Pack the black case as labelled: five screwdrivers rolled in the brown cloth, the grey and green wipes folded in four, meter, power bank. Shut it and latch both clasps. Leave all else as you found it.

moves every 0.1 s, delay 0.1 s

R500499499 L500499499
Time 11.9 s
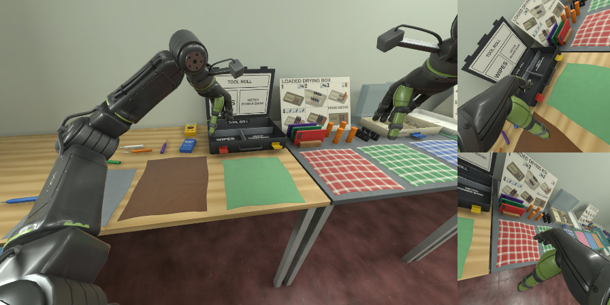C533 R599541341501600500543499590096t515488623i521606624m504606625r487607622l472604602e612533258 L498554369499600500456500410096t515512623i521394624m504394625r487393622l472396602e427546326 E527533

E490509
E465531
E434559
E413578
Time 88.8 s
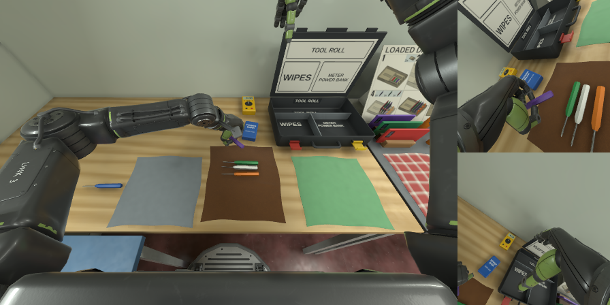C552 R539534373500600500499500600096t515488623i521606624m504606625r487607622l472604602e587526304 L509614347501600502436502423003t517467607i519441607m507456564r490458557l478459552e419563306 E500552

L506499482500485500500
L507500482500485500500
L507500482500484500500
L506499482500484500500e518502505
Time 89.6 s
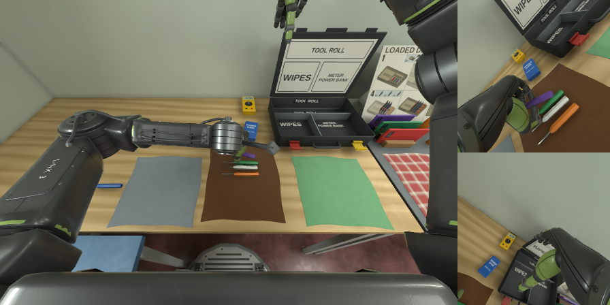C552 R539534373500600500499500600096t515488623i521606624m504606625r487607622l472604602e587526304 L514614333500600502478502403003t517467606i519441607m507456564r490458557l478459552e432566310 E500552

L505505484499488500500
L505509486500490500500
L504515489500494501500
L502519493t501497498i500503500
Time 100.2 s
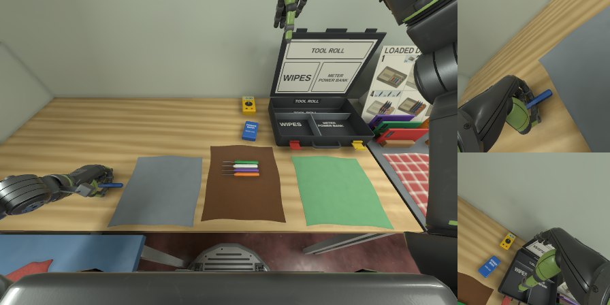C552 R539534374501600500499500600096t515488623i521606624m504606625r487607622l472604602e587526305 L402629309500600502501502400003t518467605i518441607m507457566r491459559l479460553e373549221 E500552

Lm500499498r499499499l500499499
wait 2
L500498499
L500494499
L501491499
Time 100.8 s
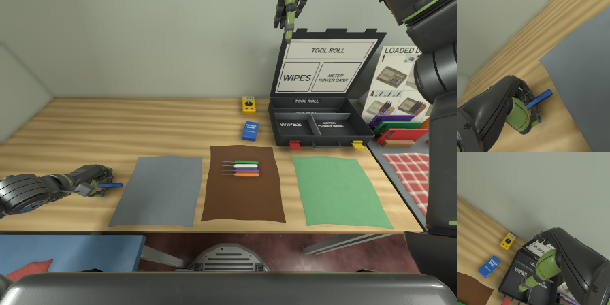C552 R539534374501600500499500600096t515488623i521606624m504606625r487607622l472604602e587526305 L402628309500600502501502400004t518467606i518441608m507456564r490458558l478459552e373548221 E500552

L502489499
L501488499
L501489499
L501490499
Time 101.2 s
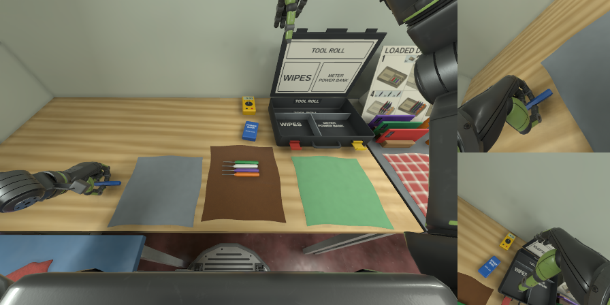C552 R539534374501600500499500600096t515488623i521606624m504606625r487607622l472604602e587526305 L402624309500600502501502400004t518467606i518441608m507456564r490458558l478459552e373548219 E500552

L501490499
L501489499
L501490499
L501494499t499499498
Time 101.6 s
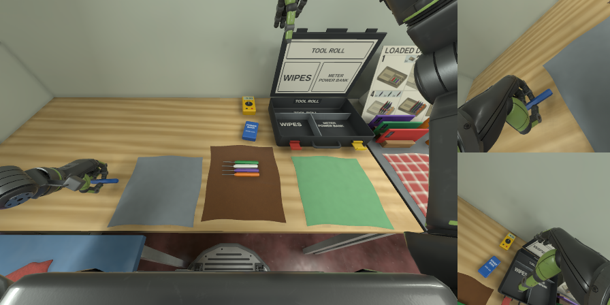C552 R539534374501600500499500600096t515488623i521606624m504606625r487607622l472604602e587526305 L403620309500600502501502400004t518467606i518441608m507456564r490458558l478459552e374547218 E500552

hold
hold
hold
L513497507
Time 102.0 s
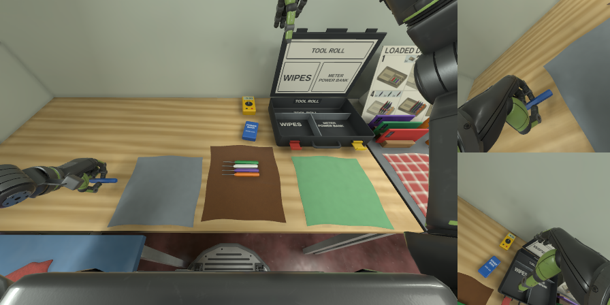C552 R539534374501600500499500600096t515488623i521606624m504606625r487607622l472604602e587526305 L403619309500600502501502400004t517467605i518441608m507456564r490458558l478459552e374547217 E500552

L526495514
L531494517
L531494517
L530495517
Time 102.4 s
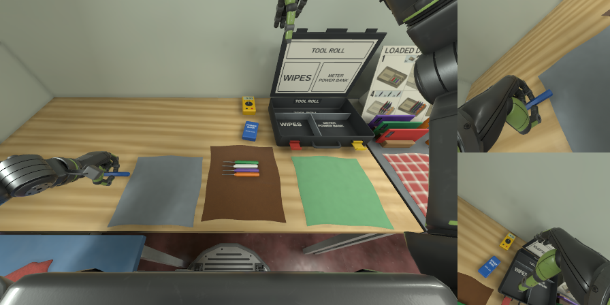C552 R539534374501600500499500600096t515488623i521606624m504606625r487607622l472604602e587526305 L413618315500600502501502400004t517467605i518441608m507456564r490458558l478459552e372550226 E500552

L531495516
L531494516
L530494516
L530494516
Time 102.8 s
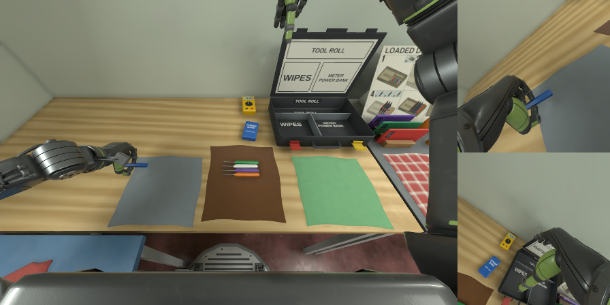C552 R539534374501600500499500600096t515488623i521606624m504606625r487607622l472604602e587526305 L426616323500600502502502400004t517467605i518441608m507456564r490458558l478459552e372554242 E500552

L531495516e509504540
L531495515e511502539
L531495514e514504538
L533496510e515506536
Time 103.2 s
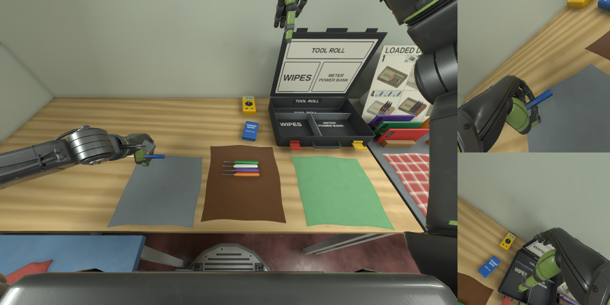C552 R539534374501600500499500600096t515488623i521606624m504606625r487607622l472604602e587526305 L439614330500600502502502400004t517467605i518441608m507456564r490458558l478459552e376557259 E500552

L534496506e518507535
L534497503
L535499500
L535499498
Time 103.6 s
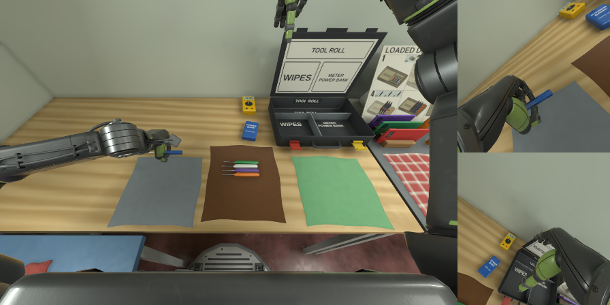C552 R539534374501600500499500600096t515488623i521606624m504606625r487607622l472604602e587526305 L454613333500600502502502400004t517467605i518441608m507456564r490458558l478459552e383559274 E500552

L535499497
L535499496
L535499496e527503528
L535499496e529502527
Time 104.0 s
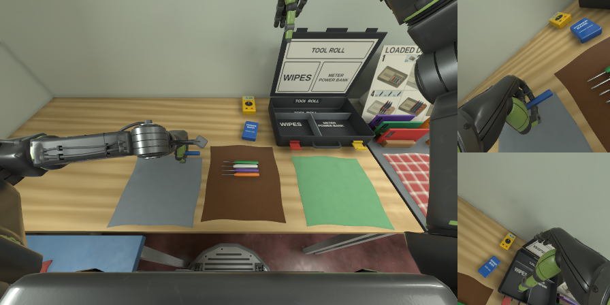C552 R539534374501600500499500600096t515488623i521606624m504606625r487607622l472604602e587526305 L469614332501600502502502400004t517467605i518441608m507456564r490458558l478459552e393563287 E500552

L535499496500501500500e530503525
L534499495
L534499496
L534499496
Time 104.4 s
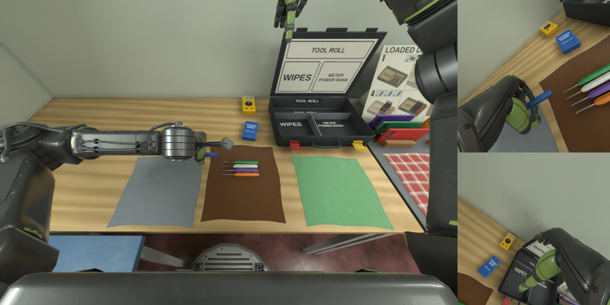C552 R539534374501600500499500600096t515488623i521606624m504606625r487607622l472604602e587526304 L484613331500600502501502400004t517467605i518441608m507456564r490458558l478459552e406564298 E500552

L534499496
L534499496
L535499496e536501514
L534500496e536500512
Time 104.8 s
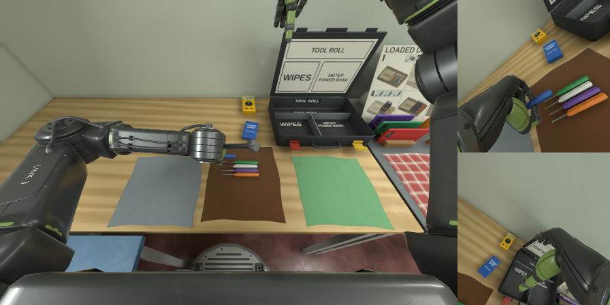C552 R539534374501600500499500600096t515488623i521606624m504606625r487607622l472604602e587526304 L499614330500600502501502400004t517467605i518441608m507456564r490458558l478459552e421567306 E500552

L533501496e535502509
L532505495500501500500t499499500i501504498
L529510495
L519517496
